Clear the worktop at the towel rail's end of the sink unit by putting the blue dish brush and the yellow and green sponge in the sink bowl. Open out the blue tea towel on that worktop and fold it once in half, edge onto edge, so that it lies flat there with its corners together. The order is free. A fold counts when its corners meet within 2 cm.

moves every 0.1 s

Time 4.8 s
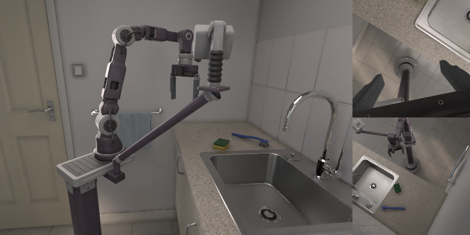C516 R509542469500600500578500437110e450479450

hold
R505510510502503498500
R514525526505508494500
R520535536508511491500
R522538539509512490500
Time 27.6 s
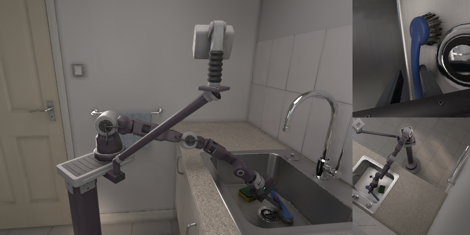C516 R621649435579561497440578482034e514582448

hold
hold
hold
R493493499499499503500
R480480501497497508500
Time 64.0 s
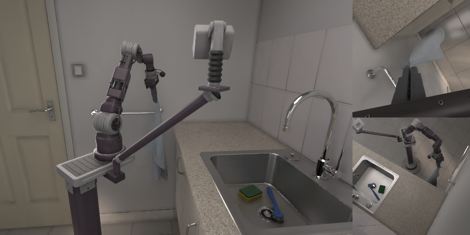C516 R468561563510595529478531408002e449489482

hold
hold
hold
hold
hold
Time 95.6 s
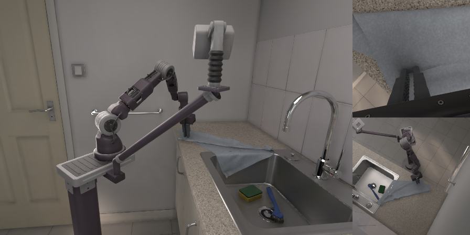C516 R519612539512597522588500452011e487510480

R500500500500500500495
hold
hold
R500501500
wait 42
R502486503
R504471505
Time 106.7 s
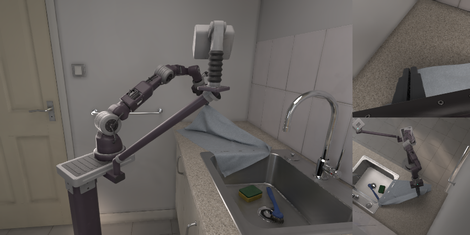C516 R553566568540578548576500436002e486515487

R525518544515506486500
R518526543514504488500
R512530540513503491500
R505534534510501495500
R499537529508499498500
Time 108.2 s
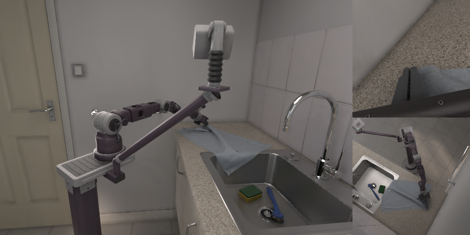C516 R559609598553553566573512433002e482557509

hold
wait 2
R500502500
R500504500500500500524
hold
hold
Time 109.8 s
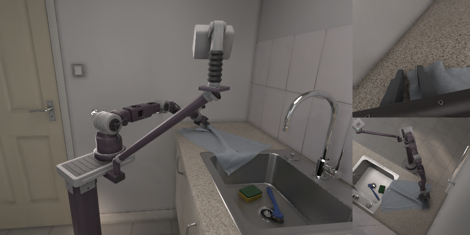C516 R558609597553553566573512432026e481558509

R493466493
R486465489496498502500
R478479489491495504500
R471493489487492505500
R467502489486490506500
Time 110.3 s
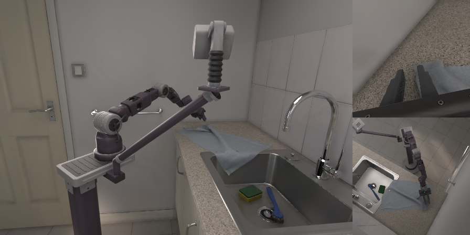C516 R549598592546563562577507437026e480536505

R465505489485489506500
R465505489485489507500
R465505488485489507500
R465505487485489507500
R464506487485490506500
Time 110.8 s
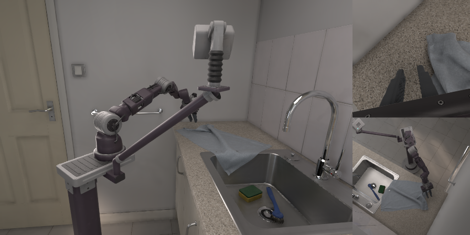C516 R531601586528582551587500451026e484529499

R465506487485490506500
R465505487484490507500
R466505486484490507500
R466505486484489507500
R466505486485490507500
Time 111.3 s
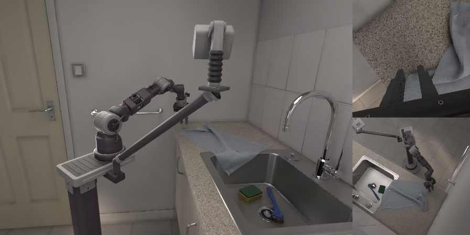C516 R514603579512595530595498468026e482529501

R466505486485490507500
R468504487486491506500
R479503491490494504500
hold
hold
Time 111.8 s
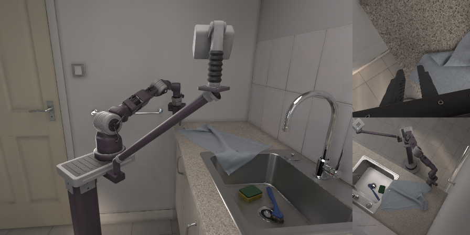C516 R504604574504599515597500478026e477532506

hold
hold
R498513499497503500500
R496523497494505500500
R496523498495504500500
R499515499e502509502
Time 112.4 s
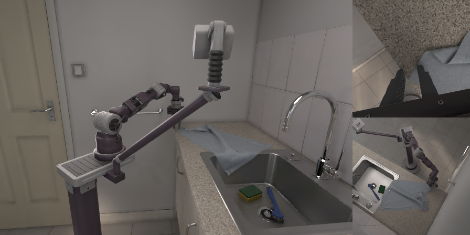C516 R503611573504599510596499473026e476538509

R500507500
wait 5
R500502500
R500502500500500500474
R500501500
hold
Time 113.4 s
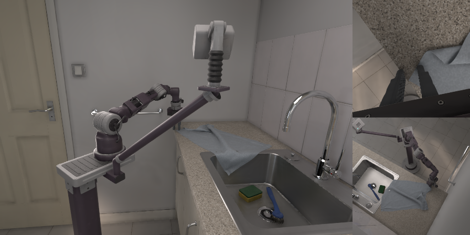C516 R503613573505599509596498473016e476539509

hold
hold
hold
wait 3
R489495497
R479489492
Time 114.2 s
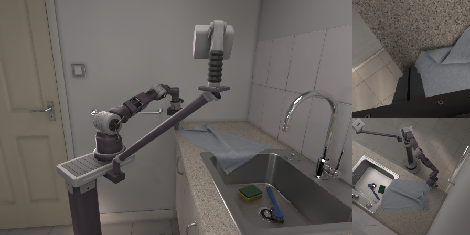C516 R501612573504599509596498473002e476537508

R473487488
R471491487
R468496485
R466499485
R466501487
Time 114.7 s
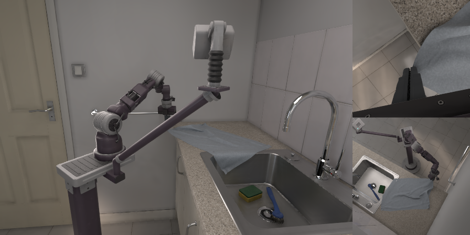C516 R487609566505599510596498473002e474520501

R466501490
R466501493
R465502496
R465502498e486493503
R465502499e486494503
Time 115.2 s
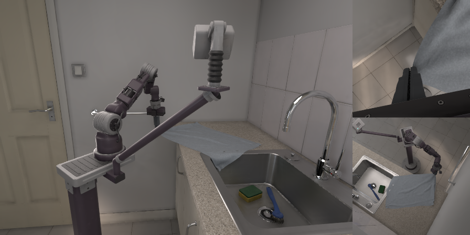C516 R469609562505599510596498473002e466512501

R465502499
R467502499
R479501499
hold
hold
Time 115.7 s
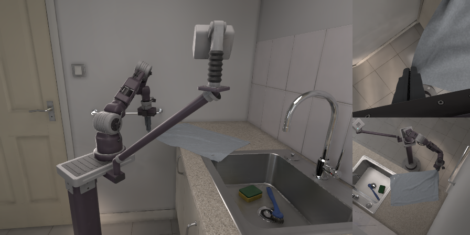C516 R456610561505599510596498473002e460510502

hold
hold
hold
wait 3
R496500508
R491500517
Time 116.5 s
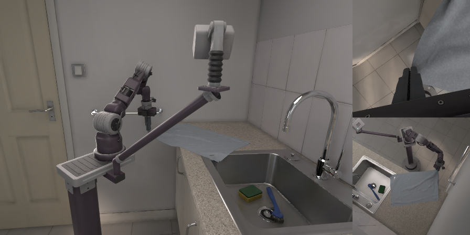C516 R456610562504599509596498473002e459511503

R489500522
R489500522
R490500522
R490501520
R493500513
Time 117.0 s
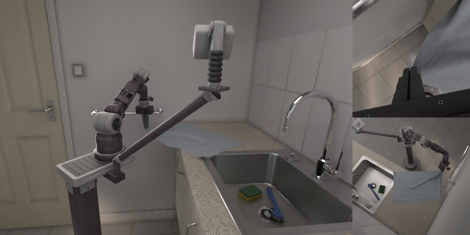C516 R450610573504600509596498473002e455519510

hold
R500500501
hold
hold
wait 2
R509483493500503500500
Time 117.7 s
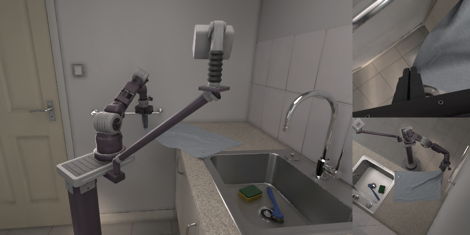C516 R450610574504599509596498473002e454519510

R518466486501505501500
R522458482501506501500
R523459481500506501500e512476476
R524459480499506501500e511479476
R525461479499506500500e509480476
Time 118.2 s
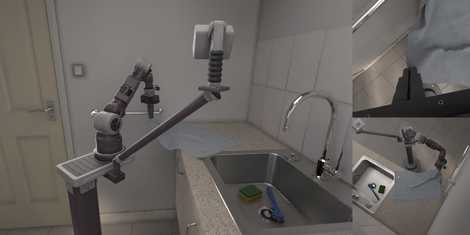C516 R462589565504599510593500463002e460507499

R526464477499508500500
R529467475499511501500
R532469473499513501500
R534471470499513500500
R534473469499514500500
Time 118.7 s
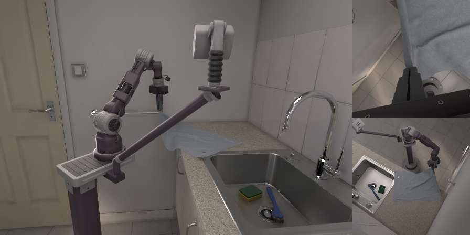C516 R478572552505599509584501445001e463497486

R534474468499514501500
R534474469498514501500
R534475468498514500500
R533479468498514500500
R531484467499513500500
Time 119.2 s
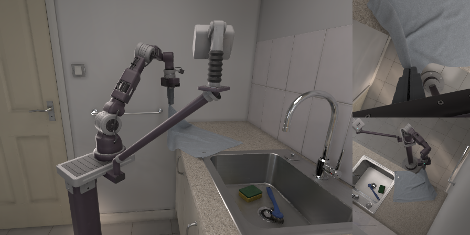C516 R495560536505600506568501426001e466492476

R530490466499513501500e508495481
R528495465499514501500e508496481
R525502463498515501500
R522509462498515501500
R520515462499514501500
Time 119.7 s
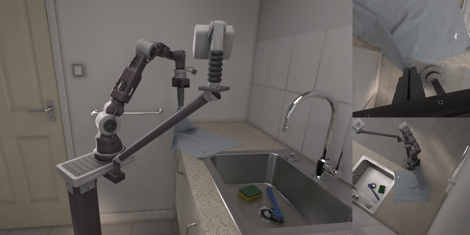C516 R509561518504600503547501412001e469489466

R520520460499514501500
R518523460499515502500
R518525459499515502500
R517525460499514502500
R517525460499514501500
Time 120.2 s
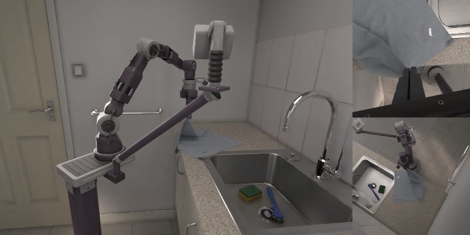C516 R519573497501600502523501403001e472488458

R516526462499515501500
R515526464499514501500
R513527470499512501500
R511528476499509500500
R509529481499507500500e514508495
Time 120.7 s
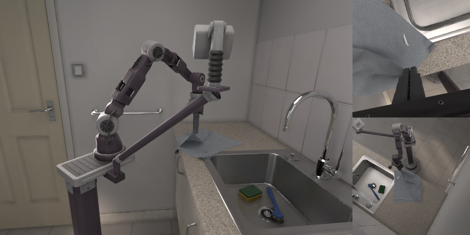C516 R526587482500600500503500400001e477491455

R508530483499506500500
R507530486500507500500
R508530485500507499500
R508530485500507499500
R506528486500506500500
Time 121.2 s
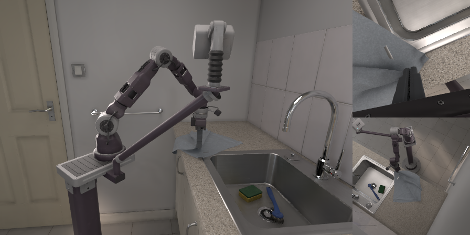C516 R530603474500600500491500400001e485496454

R504518491500504500500
hold
hold
hold
hold
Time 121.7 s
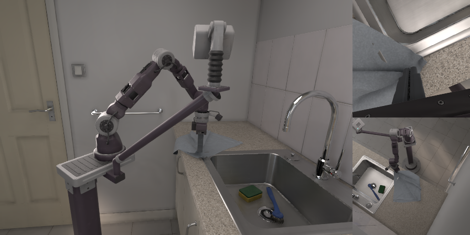C516 R531606473500600500489500401001e487498454

hold
hold
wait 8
R501501499
R502506497
R504511495
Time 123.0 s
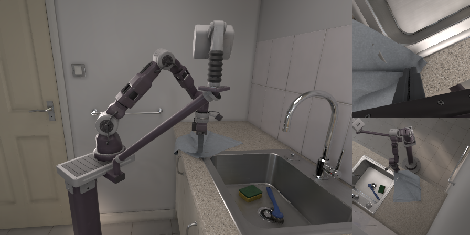C516 R531607472500600500489500401001e488499454

R504513494
R504512494
R503508496
R501503498500500500519
hold
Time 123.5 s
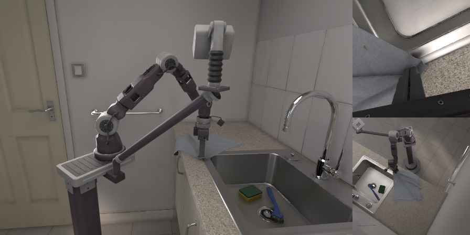C516 R533611470500600500489500401001e491501453

R500500499
hold
hold
hold
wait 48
R500499499
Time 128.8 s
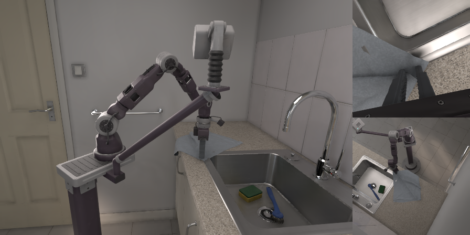C516 R533611470500600500489500401020e491501453

R499493493
R498485487
R498473486
R499465490
R499474495
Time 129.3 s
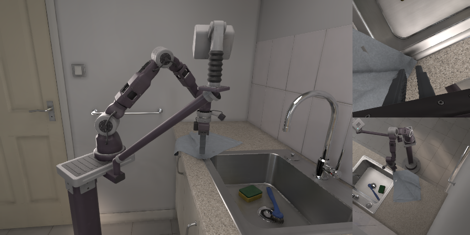C516 R532601465500600500489500401020e486496449

hold
R500499500
hold
hold
R499495522
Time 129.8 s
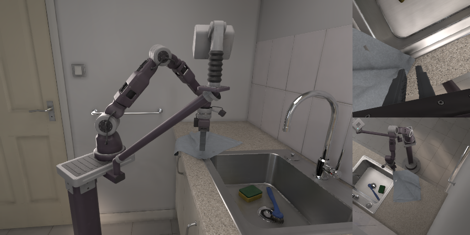C516 R532599465500600500488500401020e485495448

R498489543e498501518
R497487554e498503523
R497489553500499500500e500505524
R496493552500494499500e501506524
R496495551501489498500
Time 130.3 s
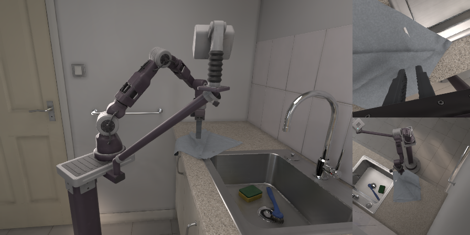C516 R530593491501600499494499400020e484497460

R496498549501484498500
R496500548502482498500
R496502547502481498500
R496502546501481498503
R496502546501481498500
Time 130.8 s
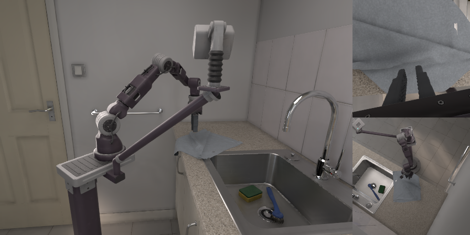C516 R527594516504600501526500403020e485502471

R496501547502481498500
R496502547502481498500
R496502547501481497500
R496502547501481497500
R496501548502480497500
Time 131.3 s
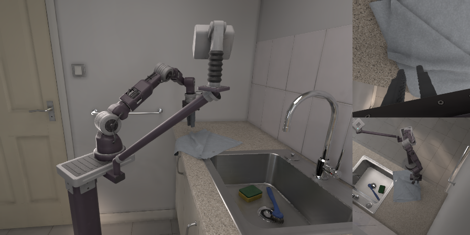C516 R524594540506600504557500418023e485512485

R496502547502481498500
R496502544502482498500
R497501528501489498500
hold
R501500502
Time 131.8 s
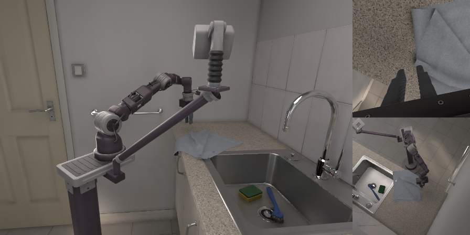C516 R522595554508599507572500431023e483524496

hold
hold
R502503500501492500504
R503506500501484500507
R503507499501480500500
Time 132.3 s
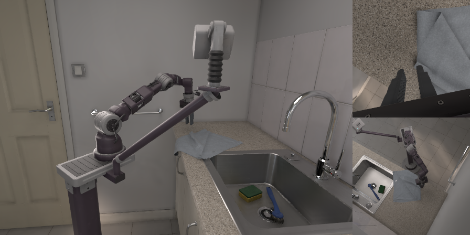C516 R523596554506599509581500442023e485524495

R503507500502480500510
R504507500502480499500
R504508500502480499503
R504508499501480499500
R504507499501481500503e511508494
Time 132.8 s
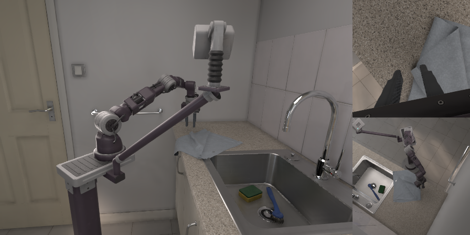C516 R525600554503599514597501474039e489526492

R504507500502481500500
R504508500502480500503
R503508500501480499500
R503508499501481499500
R503510499501485499500
